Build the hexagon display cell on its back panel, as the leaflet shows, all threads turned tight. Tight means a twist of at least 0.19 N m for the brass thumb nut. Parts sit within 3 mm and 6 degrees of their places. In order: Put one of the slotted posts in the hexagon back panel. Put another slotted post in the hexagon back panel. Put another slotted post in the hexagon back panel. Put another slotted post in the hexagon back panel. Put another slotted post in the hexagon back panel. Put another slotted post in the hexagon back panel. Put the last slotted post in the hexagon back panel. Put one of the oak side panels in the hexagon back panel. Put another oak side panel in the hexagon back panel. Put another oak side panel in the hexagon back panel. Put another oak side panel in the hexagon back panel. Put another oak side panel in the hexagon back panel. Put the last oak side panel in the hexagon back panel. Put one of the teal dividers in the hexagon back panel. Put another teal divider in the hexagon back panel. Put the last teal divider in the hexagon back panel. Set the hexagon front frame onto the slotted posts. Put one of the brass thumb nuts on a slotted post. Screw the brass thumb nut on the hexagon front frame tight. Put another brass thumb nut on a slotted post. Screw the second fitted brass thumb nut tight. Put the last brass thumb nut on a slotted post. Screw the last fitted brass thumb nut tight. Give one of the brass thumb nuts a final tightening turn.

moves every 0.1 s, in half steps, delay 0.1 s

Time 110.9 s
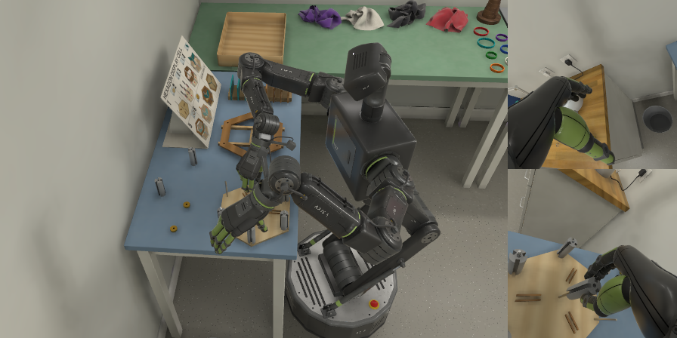C547 R490798506497600501448500415021t514528625i523564625m506563626r490543556l478542551e488746603 L484725410500600500596500527096t515512623i521394624m504394625r487393622l472396602e565725405

R501506501
R501502501501500499500
hold
hold
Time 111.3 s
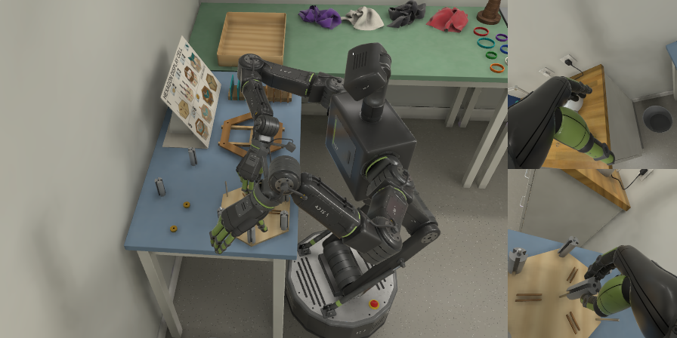C547 R490800506498600502448500415021t514528625i523564625m506563626r490543556l478542551e488747602 L484725410500600500596500527096t515512623i521394624m504394625r487393622l472396602e565725405

R503500503
R503506503499504501500
R504516504499506501500
R503528503e497510500
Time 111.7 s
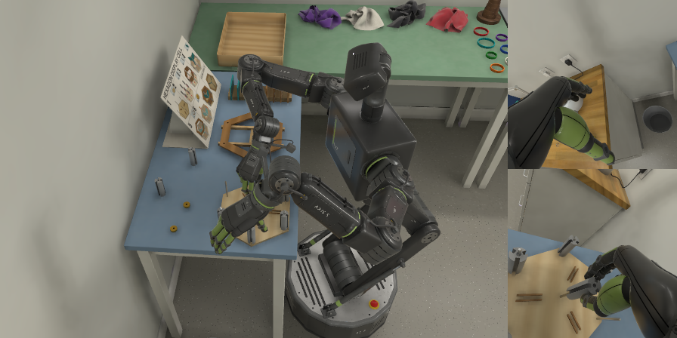C547 R490802506497600501446500416021t514528625i523564625m506563626r490543556l478542551e488748602 L484725410500600500596500527096t515512623i521394624m504394625r487393622l472396602e565725405

R501536501
R501542501t502516496m500492497
R503542503
R503538503
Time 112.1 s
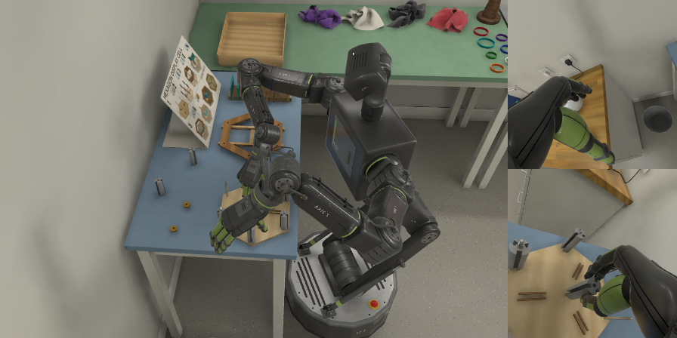C547 R490809506497600501446500416021t515528625i523564625m506563626r490543556l478542551e487751601 L484725410500600500596500527096t515512623i521394624m504394625r487393622l472396602e565725405

R503530503
R503522503
R503514503
R503508503
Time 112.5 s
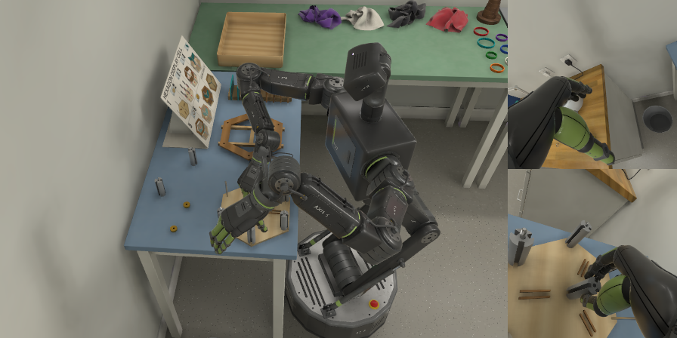C547 R490816506497600501446500416021t515528625i523564625m506563626r490543556l478542551e487756601 L484725410500600500596500527096t515512623i521394624m504394625r487393622l472396602e565725405

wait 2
Rt501512497i499494499m500494498
Rt500504499i500498499m500498499
Rt500499500i500501500m500501500
Rt500497500i500503500m500503500
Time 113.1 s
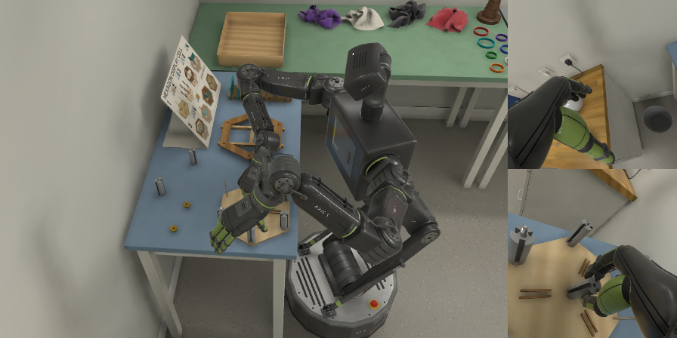C547 R490816506497600501446500416022t515527625i524565625m506564626r490543556l478542551e487757601 L484725410500600500596500527096t515512623i521394624m504394625r487393622l472396602e565725405

Rt500495500i500505500m500504500
Rt501485500i500516500m500516499r500498503l500498503
Rt500488500i500513500m500515499r500499503
Rt500493500i500508500m500510499r500498506l501498506
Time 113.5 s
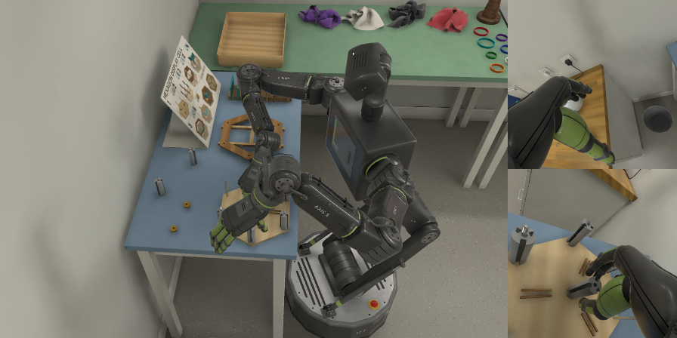C547 R490817506497600501446500416048t515515625i524579626m506578626r490542558l478540553e487757601 L484725410500600500596500527096t515512623i521394624m504394625r487393622l472396602e565725405

Ri500501500m500502500r500499504l501500504
Rm500499500l501500502
R501494501r500500502l500500502
R501476501r500500502
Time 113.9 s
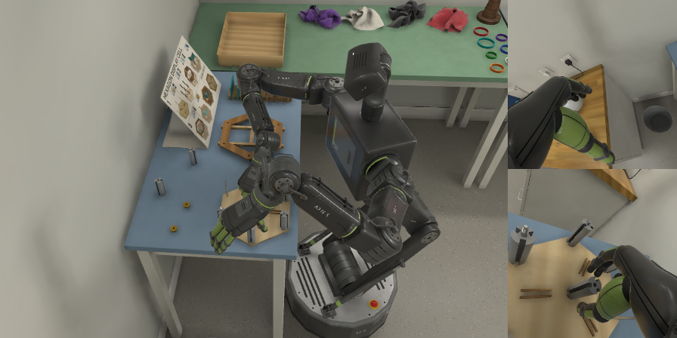C547 R490816506497600501446500416051t515514625i524580625m507580625r490541563l479540557e487757601 L484725410500600500596500527096t515512623i521394624m504394625r487393622l472396602e565725405

R497458503500502500500r500500502
R480446508500506500500r500500502l500500501e506460509
R459444515500514500500
R430458523499522499500r500499501l501500501
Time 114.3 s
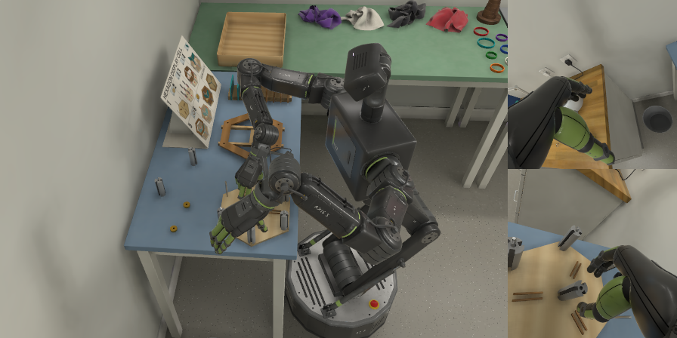C547 R487808507497600501443500418051t515514625i524580625m506580625r490541565l478540559e487752602 L484726410500600501596500527096t515512623i521394624m504394625r487393622l472396602e564726405

R408474528499530499500
R396488531499532499500
R396494531500532500500
R398498530499534501500l500499500e499500499
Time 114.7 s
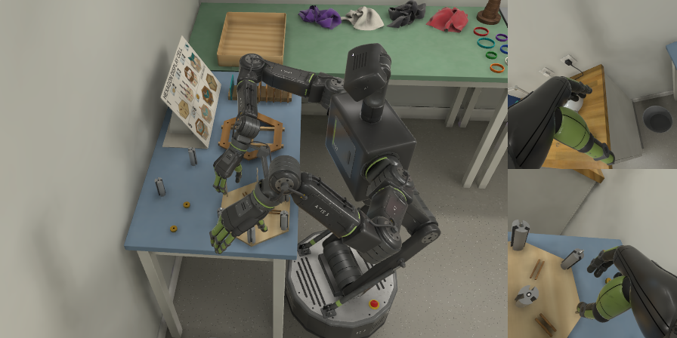C547 R464803513499600501424500435051t515514625i524580625m506580625r490540566l479540559e489750606 L484725410500600500596500527096t515512623i521394624m504394625r487393622l472396602e564726405

R398498530499534501500e497498494
R396498531500534500500e495500486
R398500530500534500500e493504482
R398498530499534501500e491504473
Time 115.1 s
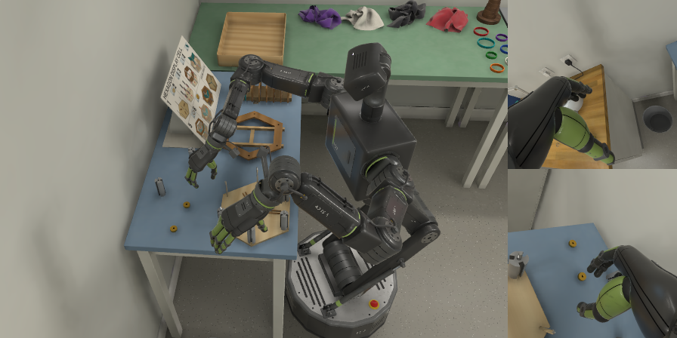C547 R444803519500600501411500454051t515514625i524580625m506580625r490540566l479539559e488749604 L484726410500600500596500527096t515512623i521394624m504394625r487393622l472396602e565725405

R396500531499532501500e488504464
R396500531500532500500
R401500530500532500500
R406502527499532501500
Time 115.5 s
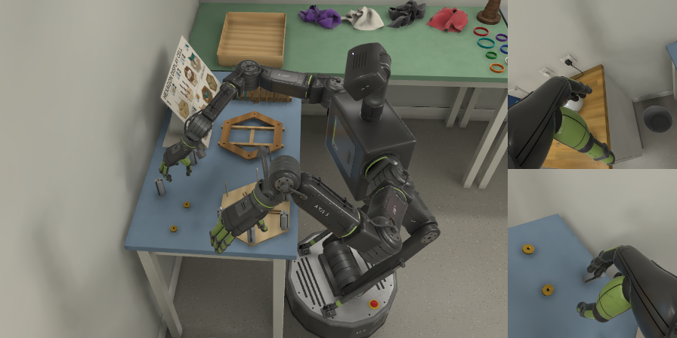C547 R420803525501600501403501477051t515514625i524580625m506580625r490540566l479539559e486750597 L484725410500600500596500527096t515512623i521394624m504394625r487393622l472396602e565725405

R416506523499528501500
R437514519500522500500
R457522513501514501500
R480526508500506503500
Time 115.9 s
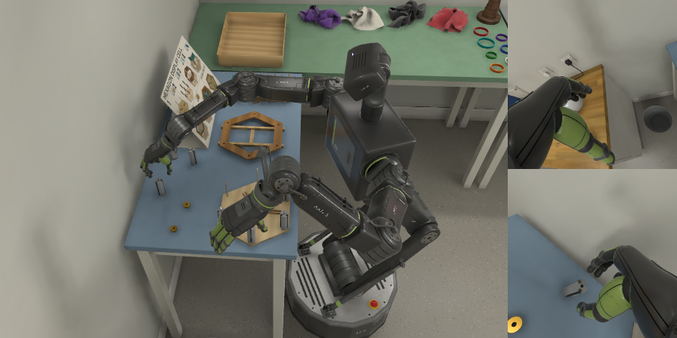C547 R404806529502600500400502496051t515514625i524580625m506580625r490540566l479539559e484753586 L484725410500600500596500527096t515512623i521394624m504394625r487393622l472396602e565725405

R497524503
hold
R503504500
R501498501
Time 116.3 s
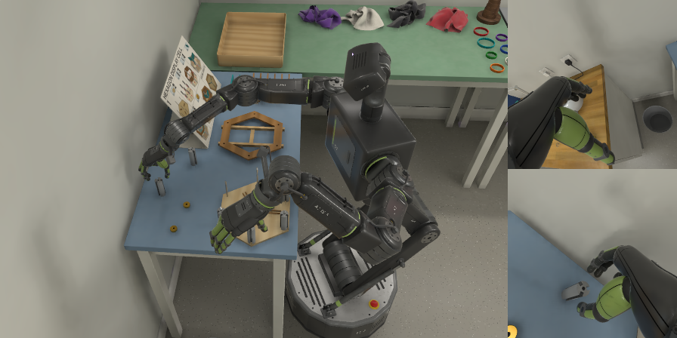C547 R402810530501600500400501497051t515514625i524580625m506580625r490540566l479539559e484756583 L484725410500600500596500527096t515512623i521394624m504394625r487393622l472396602e565725405

hold
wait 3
R504496501
hold
hold
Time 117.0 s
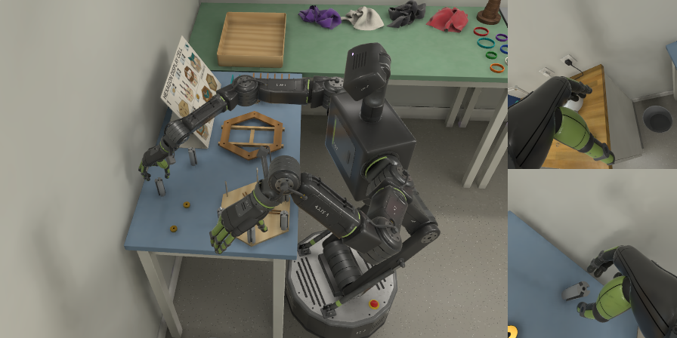C547 R402810529501600500400501497051t515514625i524580625m506580625r490540566l479539559e484756583 L484725410500600500596500527096t515512623i521394624m504394625r487393622l472396602e565725405

hold
R500512503t500505500i500495500m500495500
R500526503
R501532501500498500500t500505500i500495500m500495500
R503528503t500505500i500495500m500495500
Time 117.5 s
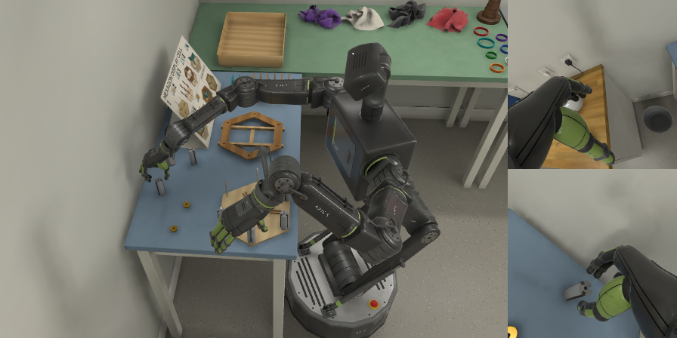C547 R402813530501600500400501497044t515517625i524576626m506576625r490540566l479539559e483758583 L484725410500600500596500527096t515512623i521394624m504394625r487393622l472396602e565725405

R503522503t500505500i500495500m500495500e499504493
R503516503t500505500i500495500m500495500e500504494
R501506501t500506500i500494500m500495500
Rt500506500i500494500m500495500
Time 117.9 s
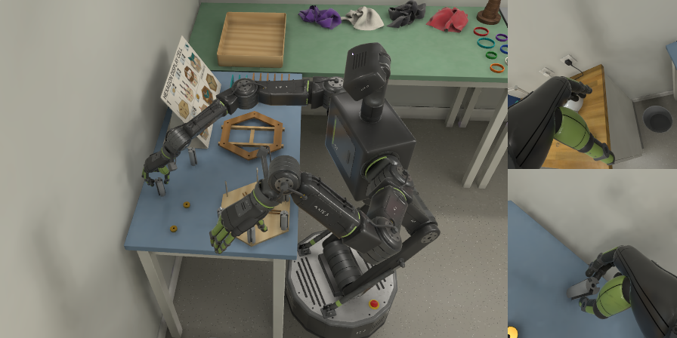C547 R402819530501600500400501496031t515523625i524569626m506570625r490540566l479539559e483760582 L484726410500600500596500527096t515512623i521394624m504394625r487393622l472396602e565726405

Rt500506500i500494500m500495500
Rt500506500i500494500m500495500
Rt500501500i500499500m500494500
R503494503t501506498i499497499m500498499
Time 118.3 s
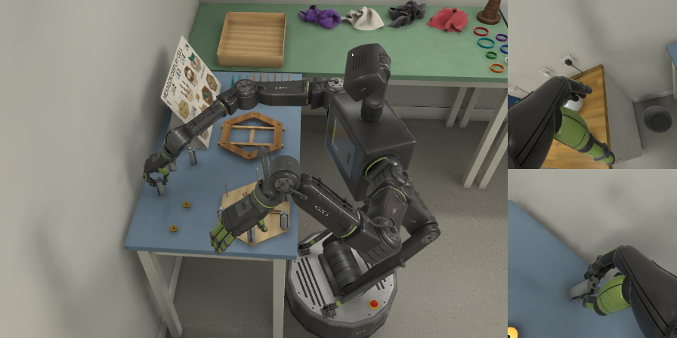C547 R402819530501600500400501496022t515527625i524564626m506565626r490540566l479539559e483760582 L484725410500600500596500527096t515512623i521394624m504394625r487393622l472396602e565726405

R503478503t501512496i499495498m500496498r500501498l500501498
R503454503t501516495i499493498m499496497r500500497l501500497
R504430501m499494497r500500497l501500497
R508414500t501513497i499492498r500500497l501501497
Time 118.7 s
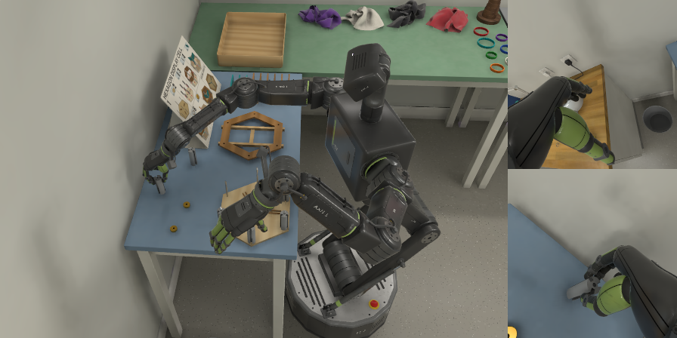C547 R402814530501600500400501496020t515529624i524564626m506564626r490540564l479539558e484758583 L484725410500600500596500527096t515512623i521394624m504394625r487393622l472396602e565726405

R518400499500498500500r500500497l500500498e503448506
R533396499500494500500r500500497l500500498
R554406498500490500500t502514496r500500497l500500498
R575424494500486500500t502515496l500501498
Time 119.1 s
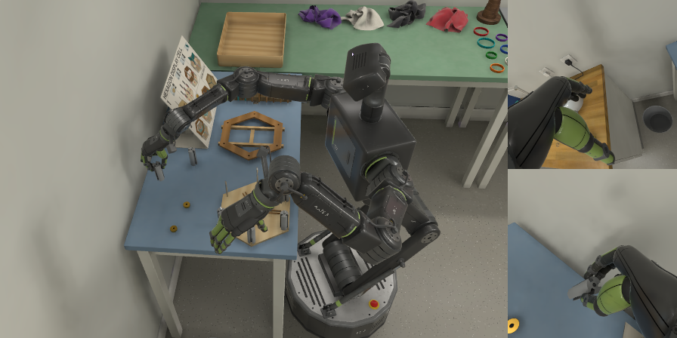C547 R405794529500600500400500494020t514529625i524564626m506564625r490540560l479539554e484747587 L484725410500600500596500527096t515512623i521394624m504394625r487393622l472396602e565725405

R592446494500482500500t502516496i498492498m500493498r500501498l500501498
R605466493500480497500e518478555
R610484490500480497500i498491497r500501498l500501499e519486554
R610494490500480500500e518492547
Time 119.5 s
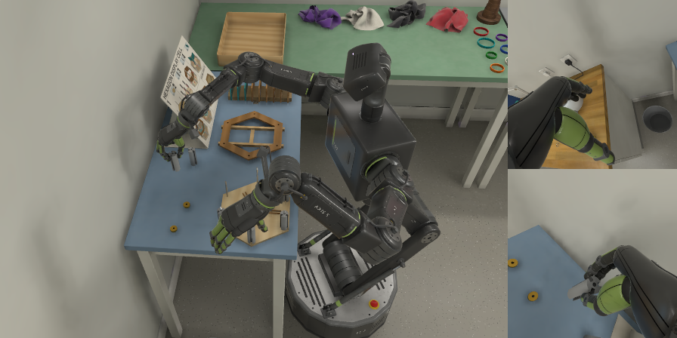C547 R424782528500600500402500482020t515529625i524564626m506564625r490541558l479540552e488741599 L484725410500600500596500527096t515512623i521394624m504394625r487393622l472396602e565725405

R610500490501478499500
R610500490500478497500r499502499l500501499
R605504490500480497500
R593508493500484497500
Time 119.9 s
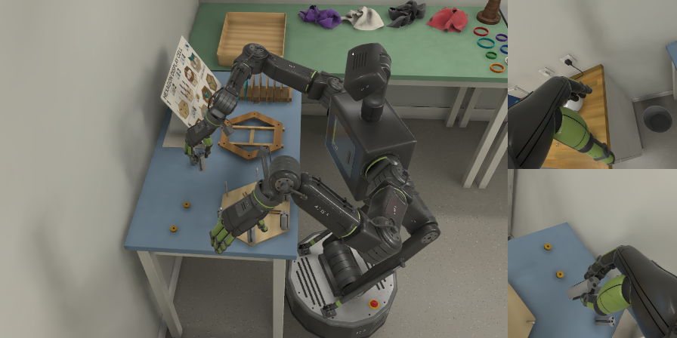C547 R448781525500600501406500466020t514529625i523564626m506564625r490542556l478541551e492740608 L484725410500600501596500527096t515512623i521394624m504394625r487393622l472396602e565725405

R569516494500488497500e505500514
R545524495499490499500
R524528499
R510526502
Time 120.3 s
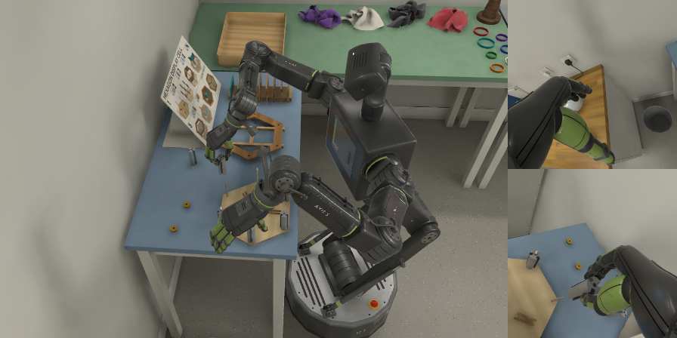C547 R463784524500600500410500457020t514529625i523564626m506564625r490543556l478542551e493740612 L484725410500600500596500527096t515512623i521394624m504394625r487393622l472396602e565725405

R503514500
R501502501
hold
hold
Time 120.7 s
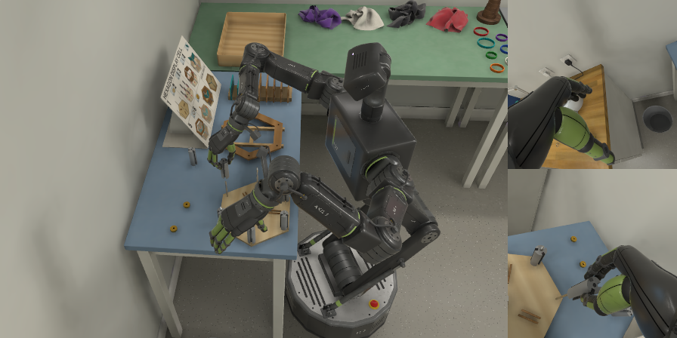C547 R464788524501600500410501457020t514529625i523564626m506564625r490543556l478542551e493742612 L484725410500600500596500527096t515512623i521394624m504394625r487393622l472396602e565725405

R501498501
R501502501
R501508501500502500500
R501510501
R501510501
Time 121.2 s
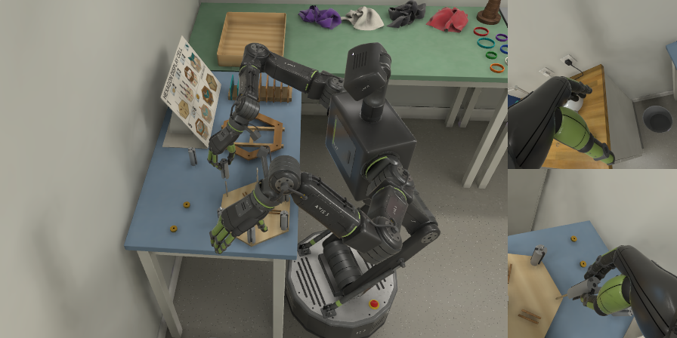C547 R464789524501600500410501457020t514529625i523564626m506564625r490543556l478542551e493742612 L484725410500600500596500527096t515512623i521394624m504394625r487393622l472396602e565725405

R501510501
R501510501499502501500
R501508501
R503508503
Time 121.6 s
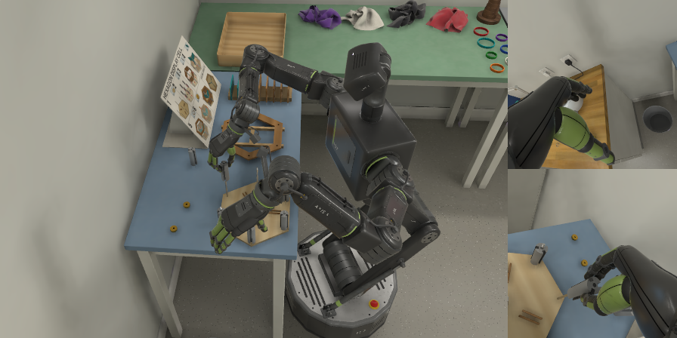C547 R464792524500600500409500458020t514529625i523564626m506564625r490543556l478542551e492744612 L484725410500600500596500527096t515512623i521394624m504394625r487393622l472396602e565725405

R503508503500502500500
R501508501
R501508501
R501508501
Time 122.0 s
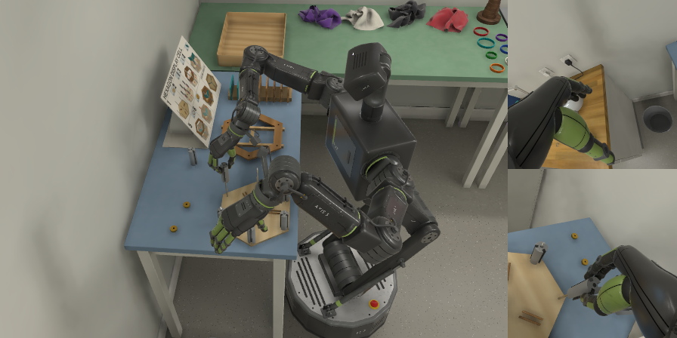C547 R464794524500600500409500459020t514529625i523564626m506564625r490543556l478542551e492745612 L484725410500600500596500527096t515512623i521394624m504394625r487393622l472396602e565725405

R501506501
R501506501
R501508501
R503506503
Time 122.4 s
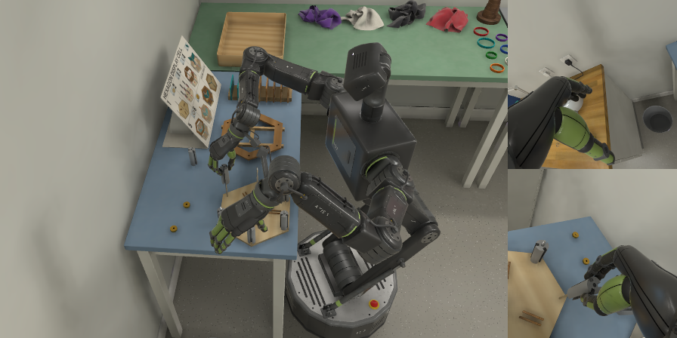C547 R464796524500600500409500459020t514529625i523564626m506564625r490543556l478542551e492746612 L484725410500600500596500527096t515512623i521394624m504394625r487393622l472396602e565725405

R503502503
hold
hold
R501510501
